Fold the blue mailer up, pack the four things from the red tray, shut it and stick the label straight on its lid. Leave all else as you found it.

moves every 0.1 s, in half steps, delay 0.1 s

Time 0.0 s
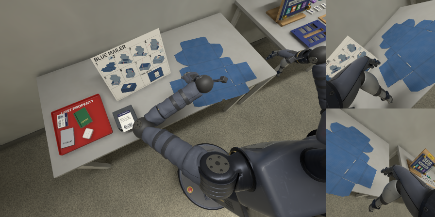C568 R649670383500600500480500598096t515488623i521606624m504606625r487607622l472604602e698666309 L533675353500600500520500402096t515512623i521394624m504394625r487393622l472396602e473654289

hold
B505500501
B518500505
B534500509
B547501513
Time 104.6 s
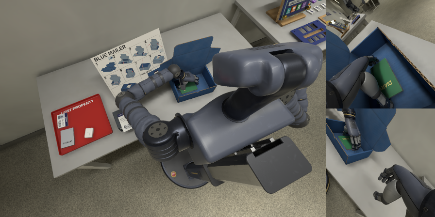C568 R619677383500600500431500572037t515520624i521573625m504573625r488574622l473576609e658673306 L534715377500600500405500468096t515522617i521384618m504383620r488383616l472389597e448661324

L500436500l499497497
L497404500
L490388496499498501500e478442518
L465396484499490501500e458444496
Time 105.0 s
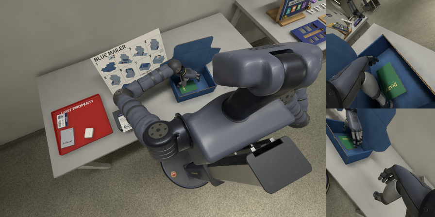C568 R619677383500600500431500572037t515520624i521573625m504573625r488574622l473576609e658673306 L534700377500600501405500468096t516522617i521384618m504383619r488383616l472389597e445653327

L434420469500482500500e436458462
L405456455500474500500e420474427
L388482449499470499500
L385496446499470499500
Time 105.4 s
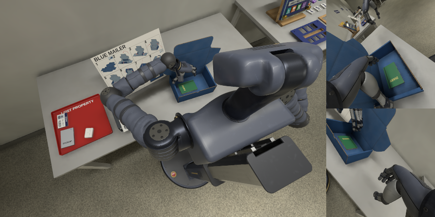C568 R619677383500600500431500572037t515520624i521573625m504573625r488574622l473576609e658673306 L519685370500600501411500454096t516522617i521384618m504383619r488383616l472389597e429646314

L387498448499470501500
L387500448499468501500
L387500448499468501500
L387504445500470500500
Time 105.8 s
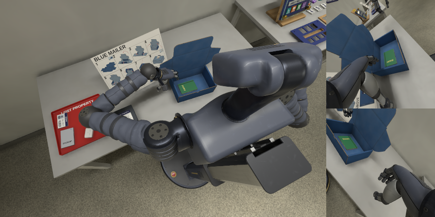C568 R619677383500600500431500572037t515520624i521573625m504573625r488574622l473576609e658673306 L494685359500600500424500435096t516522617i521384618m504383619r488383616l472389597e416642287

L387508445500472500500
L387510445499474501500
L388512444499474501500
L388514444499474501500
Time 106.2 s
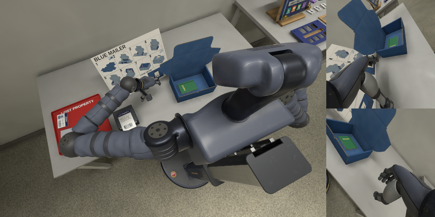C568 R619677382500600500431500572037t515520624i521573625m504573625r488574622l473576609e658673306 L470686348500600501439500421096t516522617i521384618m504383619r488383616l472389597e412633259

L388514444500474500500
L388514444500474500500
L388514444499474501500
L388514444497474500500
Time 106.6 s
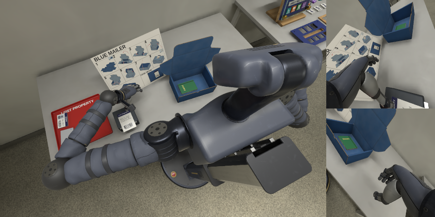C568 R619677382500600500431500572037t515520624i521573625m504573625r488574622l473576609e658673306 L446689336500600501456501410096t516522617i521384618m504383619r488383616l472389597e417620238

L388512444499474499500
L387512445500474500500e525470454
L388514444499474501500
L389514445500474500500
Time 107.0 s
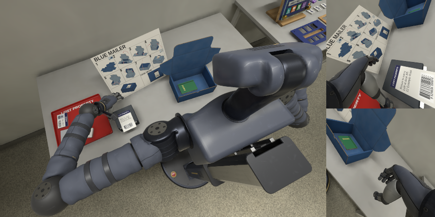C568 R619677383500600500431500572037t515520624i521573625m504573625r488574622l473576609e658673306 L422692324500600500474500403096t516522617i521384618m504383619r488383616l472389597e422613228

L388514444500474500500
L388512444500474503500
L388512444499474501500
L388514444500474500500
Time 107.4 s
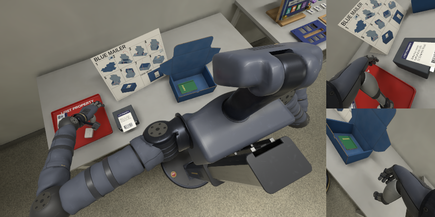C568 R619677383500600500431500572037t515520624i521573625m504573625r488574622l473576609e658673306 L398695312500600500493500400096t516522617i521384618m504383619r488383616l472389597e424611224

L389514445500474500500
L388514444499474501500
L389512445499474501500
L397512447500476500500
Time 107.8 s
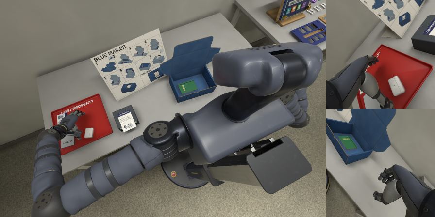C568 R619677382500600500431500572037t515520624i521573625m504573625r488574622l473576609e658673306 L374698300500600500513500401096t516522617i521384618m504383619r488383616l472389597e423614226

L405512453501478501500
L422510461500482503500
L440506469499486501500
L466502482499492501500
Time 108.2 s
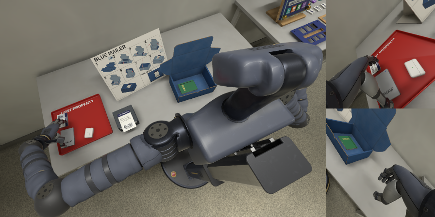C568 R619677382500600500431500572037t515520624i521573625m504573625r488574622l473576609e658673306 L356700291500600500527500404096t516522617i521384618m504383619r488383616l472389597e420618231

hold
L500500500
hold
L500502500t500498501i500503502m500503502r500502501l500499500
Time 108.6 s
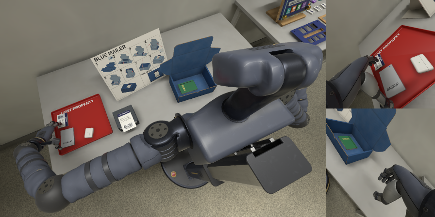C568 R619677383500600500431500572037t515520624i521573625m504573625r488574622l473576609e658673306 L353700289500600500529500404096t516522617i521384618m504383619r488383616l472389597e419618232

L500514500t500494502i500503501m500501500
L500528500t500498501i500502502m500502502r500502501
L500542500t500494502i500503501m500501500
L497548500t500502500i500500501m500501501
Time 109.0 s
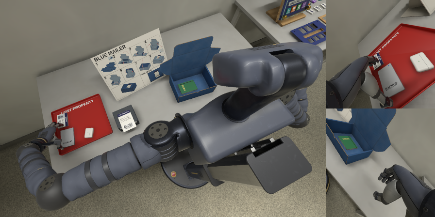C568 R619677382500600500431500572037t515520624i521573625m504573625r488574622l473576609e658673306 L353705289500600500529500404096t515518619i521387620m504385620r488385617l472388597e418620234

L497546500
L500538500
L500528500
L500518500i500500499
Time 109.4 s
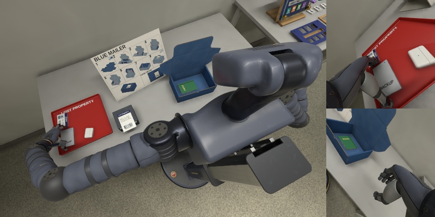C568 R619677383500600500431500572037t515520624i521573625m504573625r488574622l473576609e658673306 L352714289500600500529500404096t515520619i521386620m504386621r488385617l472388597e417623238

L500510500
hold
hold
hold
Lt500490505i500508505m500508505r500508505l500508506
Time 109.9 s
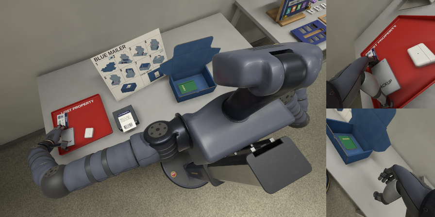C568 R619677383500600500431500572037t515520624i521573625m504573625r488574622l473576609e658673306 L352715289500600500529500404096t515520619i521386619m504386621r488385617l472388597e416623239

Lt500487506i500511506m500512505r500512505l500510507
Lt500487504i500513505m500512503r500512503l500509506
Lt500497501i500501500m500513501l500508504
Lt499492502i500503501m500499500r500502501l500501501
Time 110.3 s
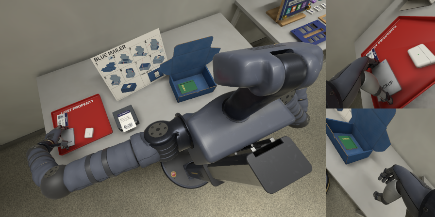C568 R619677383500600500431500572037t515520624i521573625m504573625r488574622l473576609e658673306 L352715290499600501529501404096t516515622i521393624m504395624r488395621l472400604e416623239

Lt499483504i500506502m500499500r500503501
Lt499477505i500509503m500500501
Lt499480504i500510503m500504501r500504501
L500502503
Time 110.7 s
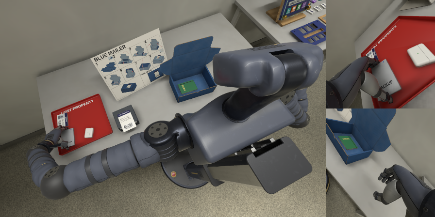C568 R619677382500600500431500572037t515520624i521573625m504573625r488574622l473576609e658673306 L352715289499600500529501404096t516512623i521392623m504392624r487393621l472399604e416623239

hold
hold
L500504503
L500500503
L500492503
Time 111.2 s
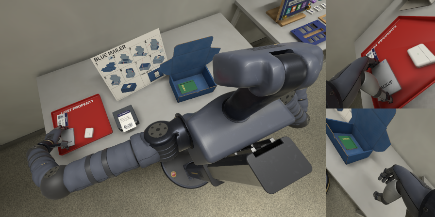C568 R619677382500600500431500572037t515520624i521573625m504573625r488574622l473576609e658673306 L352715289499600500529500404096t516512623i521392623m503393624r487393621l472399604e416623239

L499474501
L499450501
L500430500
L501420499
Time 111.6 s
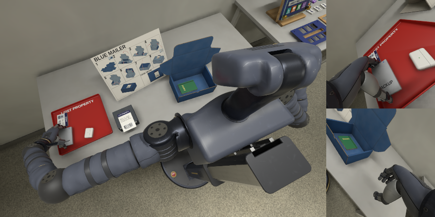C568 R619677383500600500431500572037t515520624i521573625m504573625r488574622l473576609e658673306 L352706290500600500529500404096t516512623i521392623m503393624r487393621l472399604e418620235

L500436500t498481504m501504501r501505502
L500468500
hold
Lr500504501
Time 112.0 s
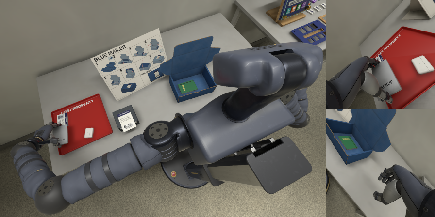C568 R619677383500600500431500572037t515520624i521573625m504573625r488574622l473576609e658673306 L352697290500600500529500404096t515512623i521393623m504393625r488393621l472399604e420617231

hold
L521496510500504500500
L556492530500512500500
L587490544500520500500e519486468
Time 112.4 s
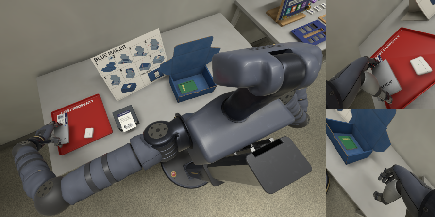C568 R619677382500600500431500572037t515520624i521573625m504573625r488574622l473576609e658673306 L357697292500600500525500403096t515512623i521393623m504393625r488393621l472399604e421616229

L605488552500524500500
L613488555500526500500
L615488556501526499500
L613488558500526497500t500481504i499510503m500504500
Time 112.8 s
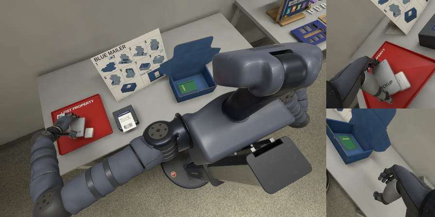C568 R619677382500600500431500572037t515520624i521573625m504573625r488574622l473576609e658673306 L381695304499600500507500400096t515512623i521393623m504393625r488393621l472399604e424613224

L612488556499526499500
L613488555500528500500
L613488555501526499500
L613488558501526499500
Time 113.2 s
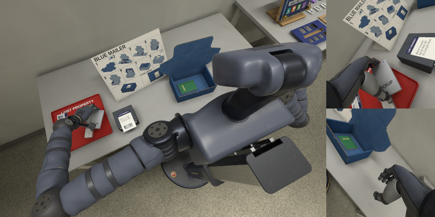C568 R619677383500600500431500572037t515520624i521573625m504573625r488574622l473576609e658673306 L405692315499600500488500401096t515512623i521392623m504393624r488393621l472399604e424611225

L613488558501526499500
L612488556500526500500
L613488555499526499500
L613488558500526497500
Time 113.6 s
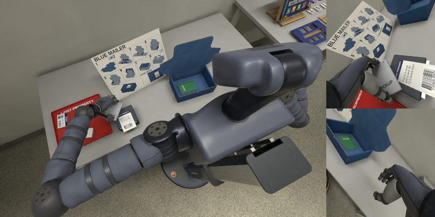C568 R619677383500600500431500572037t515520624i521573625m504573625r488574622l473576609e658673306 L429690327499600500469499405096t515512623i521392623m504393624r488393621l472399604e420615231

L613488558501526499500
L612488556500526500500
L613488555500526500500t501481504m500504501r501504501
L613488555501528499500e477552594
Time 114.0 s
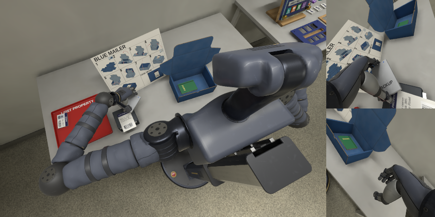C568 R619677383500600500431500572037t515520624i521573625m504573625r488574622l473576609e658673306 L453688339500600500451499413096t515512623i521392623m504393624r488393621l472399604e414625246

L612488556501528499500
L612488556500526500500
L615490556500526500500
L615490556501526499500
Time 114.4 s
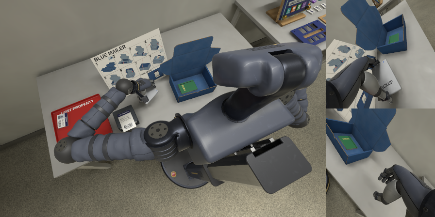C568 R619677383500600500431500572037t515520624i521573625m504573625r488574622l473576609e658673306 L477686351500600500435500424096t516512623i521392623m504393625r488393621l472399604e412637271

L613492555501528499500e525538634
L615494554501530499500e538528635
L615496554500532500500e548520634
L615498554500532500500
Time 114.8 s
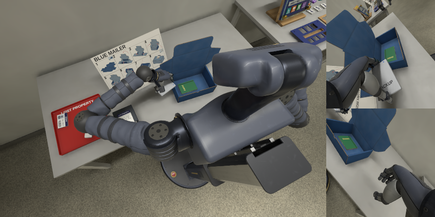C568 R619677383500600500431500572037t515520624i521573625m504573625r488574622l473576609e658673306 L501685363500600500420500440096t516512623i521392623m504393625r488393621l472399604e420643300

L616498552501532499500
L615504551501530499500t499481504i500510503
L612512551501530499500
L592538542501526499500
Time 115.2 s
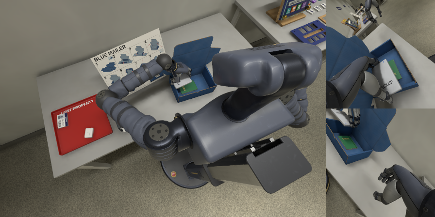C568 R619677383500600500431500572037t515520624i521573625m504573625r488574622l473576609e658673306 L526686374500600500408500460096t516512623i521392623m504393625r488393621l472399604e437647323

L562578527501518499500
L529600511
L507596502501502499500
L497576500
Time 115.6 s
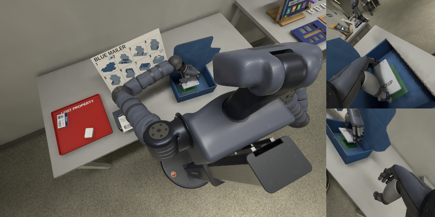C568 R619677383500600500431500572037t515520624i521573625m504573625r488574622l473576609e658673306 L535704378500600500405500468096t516512623i521392623m504393625r488393621l472399604e446656327

L497556500e506518492
L500532500e503508497
L500514500
Lt498482504r500504501
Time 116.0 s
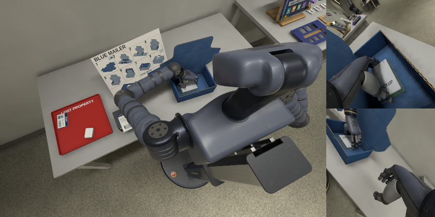C568 R619677383500600500431500572037t515520624i521573625m504573625r488574622l473576609e658673306 L535712378500600500405501468096t516512623i521392623m504393625r488393621l472399604e447659325

hold
hold
L499502499499500501500t499491503i500505502m500502501r500502501
Lt501500500i500499500m500499500r501500500
L499502499500500500500t500501499i500499499m500499499r500499500l500498499
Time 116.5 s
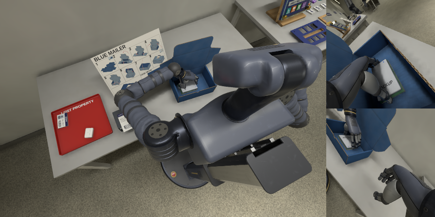C568 R619677383500600500431500572037t515520624i521573625m504573625r488574622l473576609e658673306 L535712378500600500405500468096t515513623i521391623m504392625r488393621l472399604e447659326

Lt500503498i500495497m500497498r500497499l500497498
Lt500504498i500496498m500496498r500496498l500496497
Lt500505497i500495497m500496498r500494496l500496497
Li500494496r500496497l500495497
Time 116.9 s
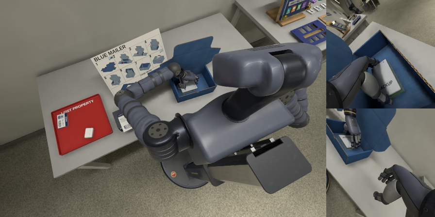C568 R619677383500600500431500572037t515520624i521573625m504573625r488574622l473576609e658673306 L535712377500600500405500468096t515517621i521390622m504389623r488389620l473397603e447659325

Li500493495
Li501492494l500496498
Li501496497l499496497
L500498500i500502500
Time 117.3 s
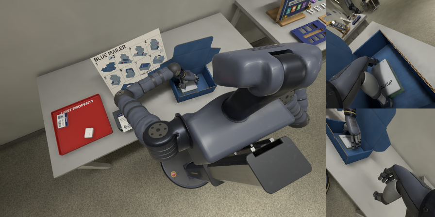C568 R619677383500600500431500572037t515520624i521573625m504573625r488574622l473576609e658673306 L534712377500600500405500468096t515519619i521384619m504387622r488386617l473393600e447659325

L500496500i500504502
L500478500l499496497
L500450500
L497418500
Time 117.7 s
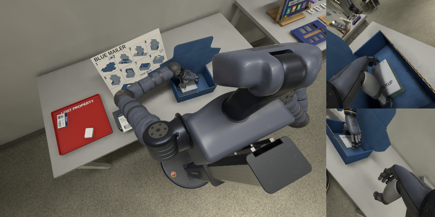C568 R619677383500600500431500572037t515520624i521573625m504573625r488574622l473576609e658673306 L534709377500600500405500468096t515519619i521387620m504387622r488386617l472392600e446657326

L492394497500498500500l499497497
L468398484500488500500
L433426465500476500500
L402458450500466500500
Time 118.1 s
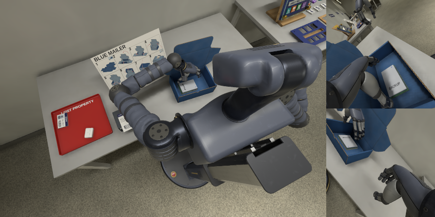C568 R619677383500600500431500572037t515520624i521573625m504573625r488574622l473576609e658673306 L530689375500600501407500462096t515519619i521387620m504387622r488386617l472391599e438648324

L390482442499462499500e412478399
L387494442497462500500
L388498444499460501500
L388500444499460501500
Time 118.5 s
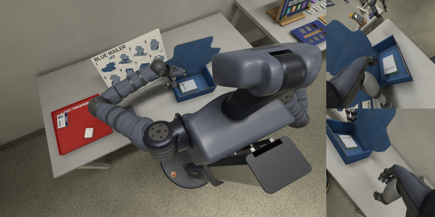C568 R619677383500600500431500572037t515520624i521573625m504573625r488574622l473576609e658673306 L506685364500600500421500438096t515519619i521387620m504387622r488386617l472391599e421644300

L385500444499462501500
L384502448499466501500
L382506455500470503500
L381510462500474503500
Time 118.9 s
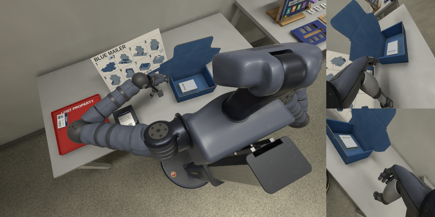C568 R619677382500600500431500572037t515520624i521573625m504573625r488574622l473576609e658673306 L482685352500600500441500419096t515519619i521387620m504387622r488386617l472391599e412637271

L379512469500476503500
L378512470500478503500
L378514470498478504500
L378514470500478506500
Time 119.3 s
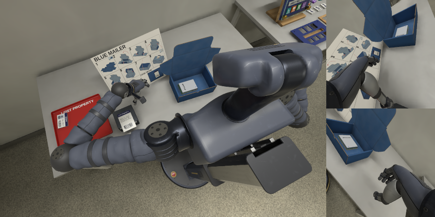C568 R619677383500600500431500572037t515520624i521573625m504573625r488574622l473576609e658673306 L456687345498600501456499410096t515519619i521387620m504387622r488386617l472391599e413628250

L378514470501478504500
L378512470501478504500
L378512470500478503500
L378512470500478503500
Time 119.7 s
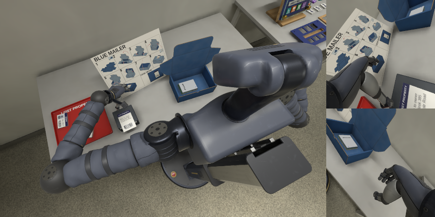C568 R619677382500600500431500572037t515520624i521573625m504573625r488574622l473576609e658673306 L430690339495600500471499404096t515519619i521387620m504387622r488386617l472391599e416621239

L378514470500478506500
L378514470500478506500
L379514472500478503500
L378512470501476504500
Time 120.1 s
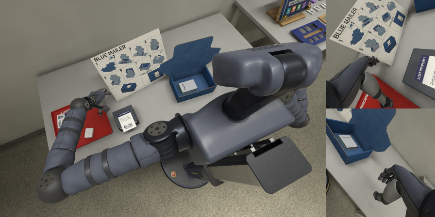C568 R619677383500600500431500572037t515520624i521573625m504573625r488574622l473576609e658673306 L403693333492600499487498401096t515519619i521387620m504387622r488386617l472391599e417619237

L378512470500476506500
L379514469500478506500
L380514470501478504500
L379514472501478504500
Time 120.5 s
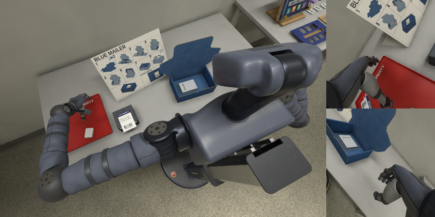C568 R619677383500600500431500572037t515520624i521573625m504573625r488574622l473576609e658673306 L377696327490599498504499400096t515519619i521387620m504387622r488386617l472391599e416621239

L378514470498478504500
L382512472498480504500
L389510473501480504500e488526548
L404510478501482504500e489524552
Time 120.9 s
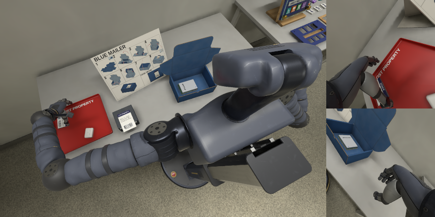C568 R619677383500600500431500572037t515520624i521573625m504573625r488574622l473576609e658673306 L352699321488599497520499402096t515519619i521387620m504387622r488386617l472390599e414627248

L423508483501486504500e492520549
L449508488500490503500e495520535
hold
hold
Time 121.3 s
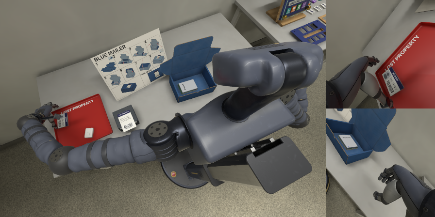C568 R619677383500600500431500572037t515520624i521573625m504573625r488574622l473576609e658673306 L337701317487599496529500404096t515519619i521387620m504387622r488386617l472390599e412631255

hold
hold
L500500500
Lt500498501i501502501m501501500r500509502
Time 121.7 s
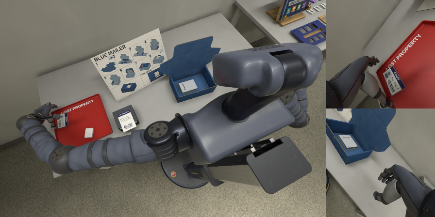C568 R619677383500600500431500572037t515520624i521573625m504573625r488574622l473576609e658673306 L337700317487599496529500404096t515519619i521387620m504387622r488386617l472390598e413631255

Lt500496503i502504503m502503502r499536501l501520508
Lt500494504i502506504m502505503r501565478l505555502
L500500500t500493503m502505503r502560454l507568474
Lt500496502m501504502r501533455l504545454
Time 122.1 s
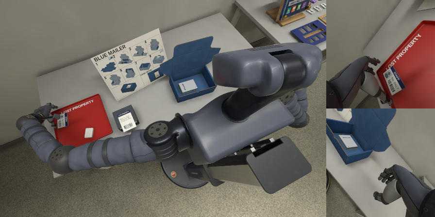C568 R619677383500600500431500572037t515520624i521573625m504573625r488574622l473576609e658673306 L337700317487599496529500404096t515514622i523393624m506392624r489452595l477447598e413631255

Lr501508472l501515464
Ll500500486
Lr500499496l501500497
L500506500r500500498l501500498
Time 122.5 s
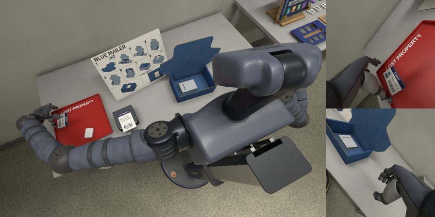C568 R619677383500600500431500572037t515520624i521573625m504573625r488574622l473576609e658673306 L337700317487599496529500404096t515512623i524394624m506394625r490460568l478462563e413631255

L501520499r500500499
L501534499500498500500
L500544497l500499499
L500546497
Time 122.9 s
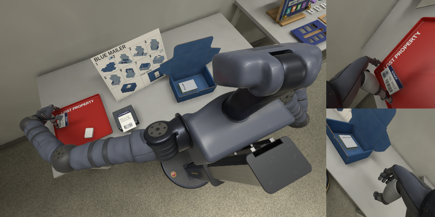C568 R619677383500600500431500572037t515520624i521573625m504573625r488574622l473576609e658673306 L337707317487599496530500404096t515512623i524394624m506394625r490460567l479462561e413634257

L503542500l500499499
L501532501
L500522500
L499512499
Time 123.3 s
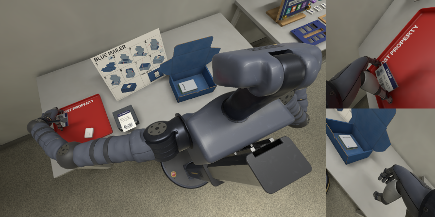C568 R619677383500600500431500572037t515520624i521573625m504573625r488574622l473576609e658673306 L338714317487599496530500404096t515512623i524394624m506394625r490460567l478461560e413638260

hold
hold
Lt500494502i500508502m500504500
Lt500486502i500515502m500512500
Lt500486501i500514501m500512500
